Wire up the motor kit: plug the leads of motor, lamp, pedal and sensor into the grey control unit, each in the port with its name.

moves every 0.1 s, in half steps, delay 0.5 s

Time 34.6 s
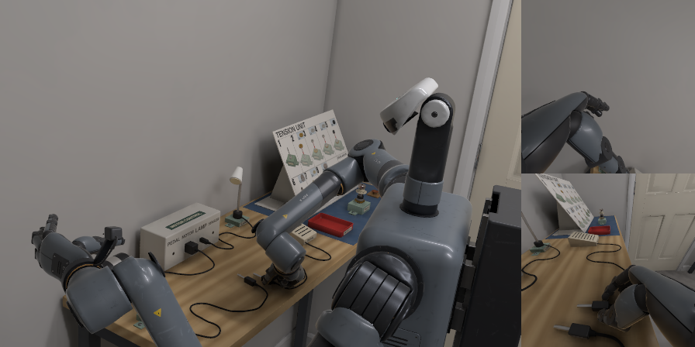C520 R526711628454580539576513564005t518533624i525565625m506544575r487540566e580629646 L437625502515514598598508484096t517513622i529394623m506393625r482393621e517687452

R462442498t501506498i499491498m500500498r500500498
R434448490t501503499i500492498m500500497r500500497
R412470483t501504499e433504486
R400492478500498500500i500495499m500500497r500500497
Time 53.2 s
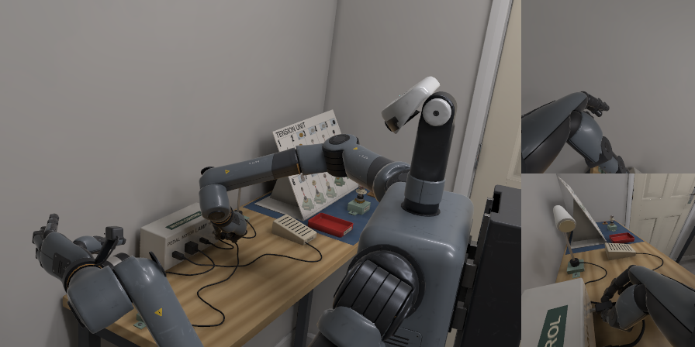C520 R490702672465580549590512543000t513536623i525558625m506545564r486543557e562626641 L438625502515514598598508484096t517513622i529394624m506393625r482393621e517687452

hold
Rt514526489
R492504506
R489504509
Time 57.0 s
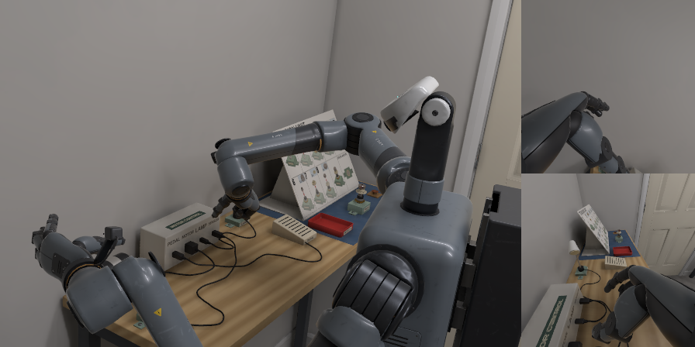C520 R494673646455580540578512562039t517508624i527584625m506544575r487540566e572612643 L437625502515514598598508484096t517513622i529394624m506393625r482393621e517687452

hold
hold
hold
hold
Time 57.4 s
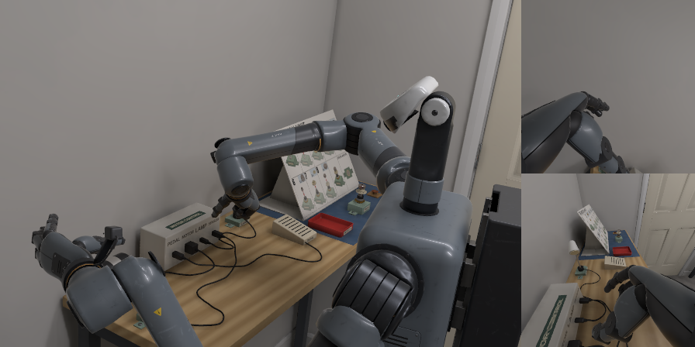C520 R494673646455580540578512562039t517508624i527584625m506544575r487540566e572611643 L437625503515514598598508484096t517513622i529394623m506393625r482393621e517687452

hold
hold
hold
hold
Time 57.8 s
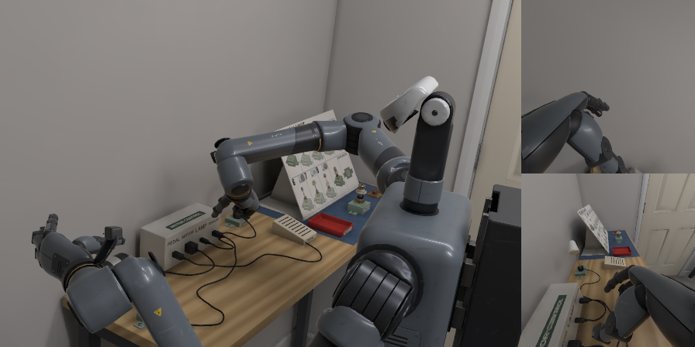C520 R494673646455580540578512562039t517508624i527584625m506544575r487540566e572611643 L437625503515514598598508484096t517513622i529394624m506393625r482393621e517687452

done
